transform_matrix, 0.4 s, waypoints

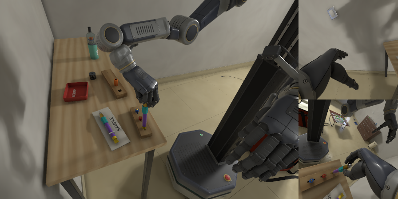R 515 61 953, -3 2 -100, -79 61 3, 18, tips 15 30 124, 23 63 125, 7 63 125, -10 40 66, -21 39 59. L 377 331 1044, 34 -7 -94, -78 -58 -24, 96, tips 15 12 123, 21 -106 124, 4 -106 125, -13 -107 122, -28 -104 102. Base. Camera 629 454 1323, -23 -71 -66, -97 25 7
right matrix: -0.612 -0.791 -0.026 0.515 -0.791 0.611 0.022 0.061 -0.001 0.034 -0.999 0.953; gripper: 0.018; thumb: 0.015 0.030 0.124; index: 0.023 0.063 0.125; middle: 0.007 0.063 0.125; ring: -0.010 0.040 0.066; little: -0.021 0.039 0.059
left matrix: 0.522 -0.781 0.343 0.377 -0.815 -0.575 -0.069 0.331 0.251 -0.244 -0.937 1.044; gripper: 0.096; thumb: 0.015 0.012 0.123; index: 0.021 -0.106 0.124; middle: 0.004 -0.106 0.125; ring: -0.013 -0.107 0.122; little: -0.028 -0.104 0.102
base: 0.000 0.000 0.000

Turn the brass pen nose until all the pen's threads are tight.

right matrix: -0.612 -0.790 -0.026 0.519 -0.791 0.612 0.022 0.062 -0.001 0.034 -0.999 0.952; gripper: 0.000; thumb: 0.015 0.036 0.124; index: 0.024 0.056 0.125; middle: 0.007 0.055 0.125; ring: -0.010 0.041 0.066
left matrix: 0.522 -0.781 0.344 0.377 -0.815 -0.575 -0.068 0.331 0.251 -0.245 -0.937 1.044
